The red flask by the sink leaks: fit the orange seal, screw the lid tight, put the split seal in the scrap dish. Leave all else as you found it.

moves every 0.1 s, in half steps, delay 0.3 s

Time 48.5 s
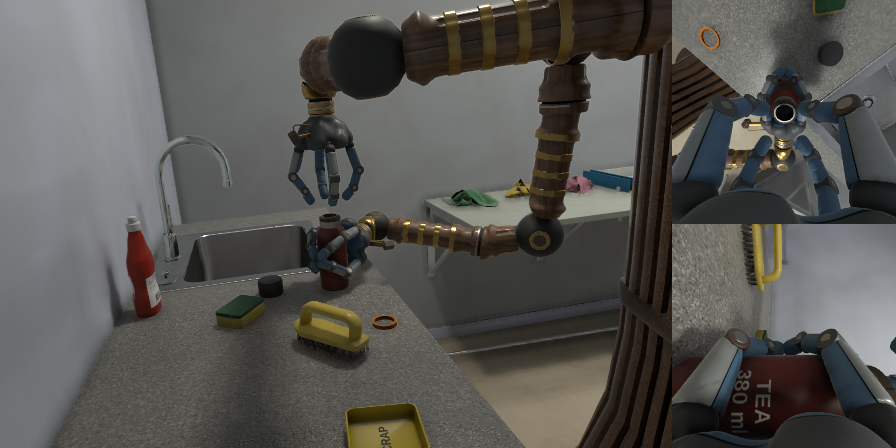C515 R481589511447500415440429537004t500488669i513498669m500512669r487499669e615591534 L489555524500600500403500476063t500541679i541500679m500459679r458500679e510488422

Rt496522484
Rt496522484 L504504498
Rt496522484 L504512498
Rt496522484 L504524500
Rt496522484 L503532501
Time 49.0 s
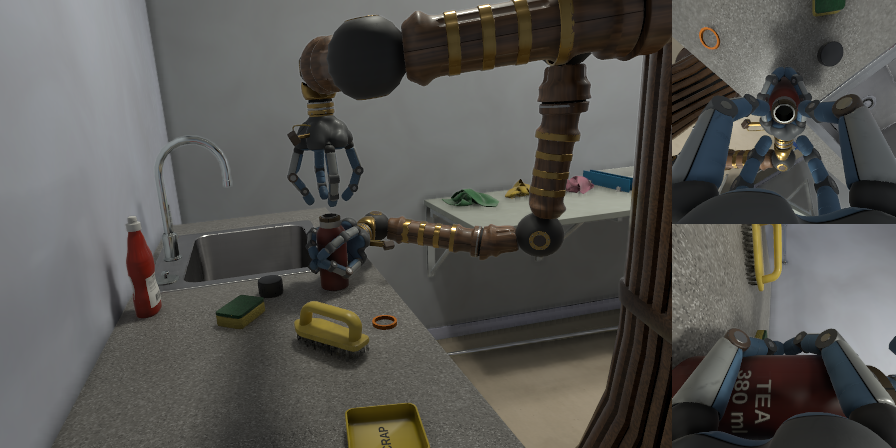C515 R481589511447500415440429537004t500488669i513498669m500512669r487499669e615591534 L489556524500600500403500476063t500541679i541500679m500459679r458500679e510488422

Rt496522484 L502534499
Rt496522484 L502530499
Rt496522484 L504526498
Rt496522484 L504522498
Rt496522484 L503514496
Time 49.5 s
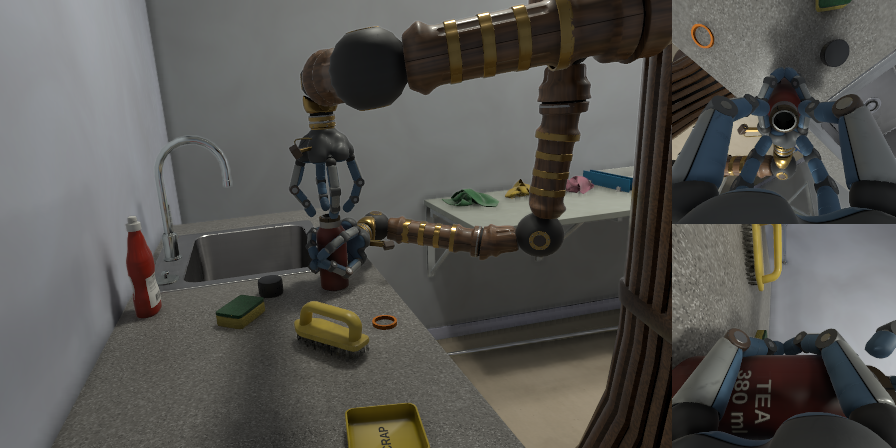C515 R481589511447500415440429537004t500488669i513498669m500512669r487499669e615591534 L489564525500600500403500476063t500541679i541500679m500459679r458500679e511492423

Rt496522484
Rt496522484
Rt496522484 Lt500497500i497500500m500503500r503500500
Rt496522484 Lt500491500i491500500m500509500r509500500
Rt496522484 Lt500487500i487500500m500512500r512500500
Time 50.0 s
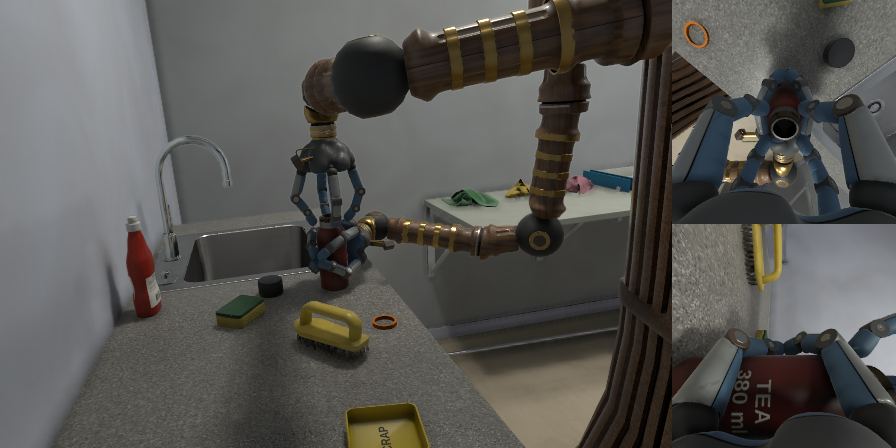C515 R481589511447500415440429537004t500488669i513498669m500512669r487499669e615591534 L489567524500600500403500476063t500541679i541500679m500459679r458500679e511494422

Rt496522484 Lt500489500i488500500m500512500r512500500
Rt496522484 Lt500498498i496500498m500503498r503500498
Rt496521484 L504500498t500496496i494501495m500506496r506500496
Rt496521484 L504500498t500493495i490501493m500509494r509500494
Rt496521484 L502492499i491500495m500508496r508500496
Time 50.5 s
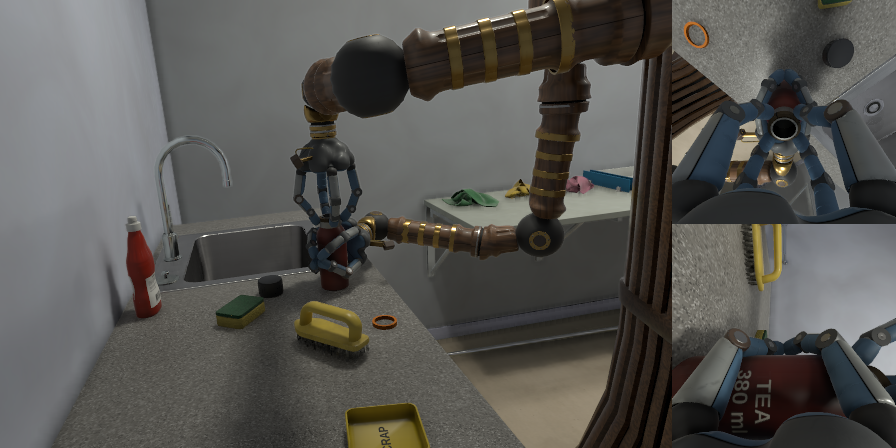C515 R481589511447500415440429537004t500488669i513498669m500512669r487499669e615591534 L489567524500600500403500476045t500533680i533499680m500468680r468500680e511494422

Rt496521484 L504484498
Rt496521484 L504480498m500506497
Rt496521484 L503480496i492501497
Rt496521484 L504476498
Rt496521484 L504472498
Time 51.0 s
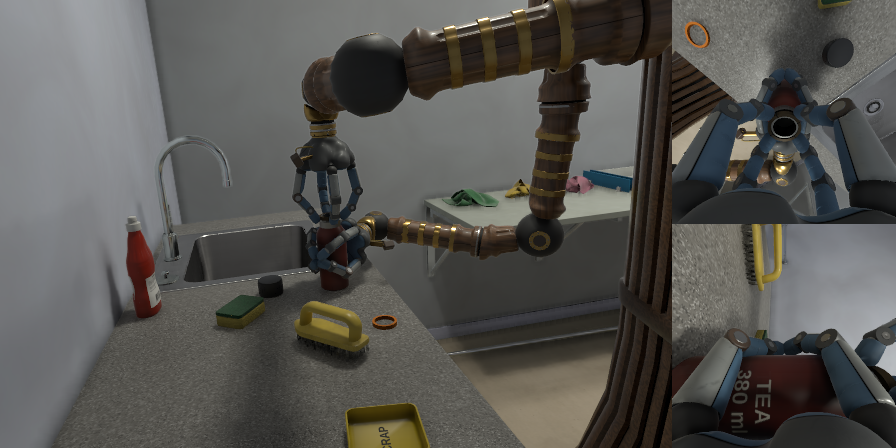C515 R481589511447500415440429537004t500488669i513498669m500512669r487499669e615591534 L489566524500600500403500476044t500533678i532500678m500469678r468500678e511493422

Rt496521484 L503472496i493501497r505501498
Rt496521484 L501476497t500495498i493501497m501505498r505501498
Rt496521484 Lm501504499
Rt496521484
Rt496521484 Lr504501499
